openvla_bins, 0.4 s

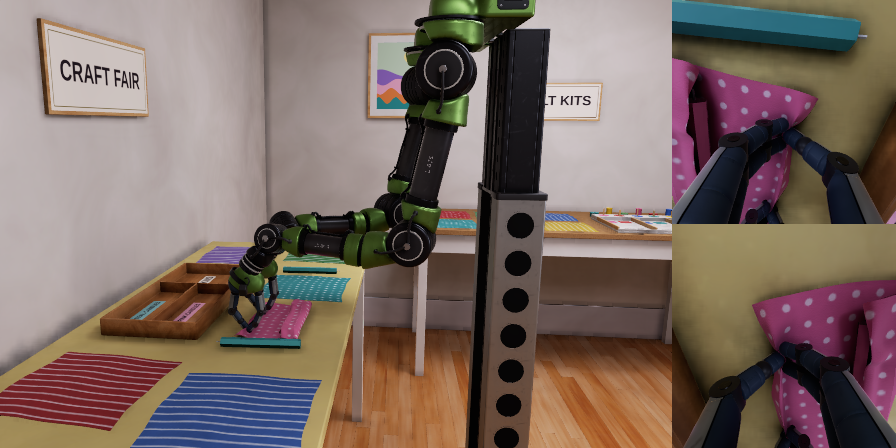R -203 232 1539, 2 98 18, 99 0 -12, 0, tips 0 -8 146, 12 4 147, -12 4 148. L -222 256 1408, 2 98 18, -100 1 5, 0, tips 0 8 146, 12 -4 147, -12 -4 148. Base. Camera 1326, 1 -98 -18

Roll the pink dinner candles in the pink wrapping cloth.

128 128 128 128 128 128 0 128 146 115 128 113 118 128 112 118 128 128 128 128 128 128 0 128 113 117 128 140 121 128 140 120 128 128 128
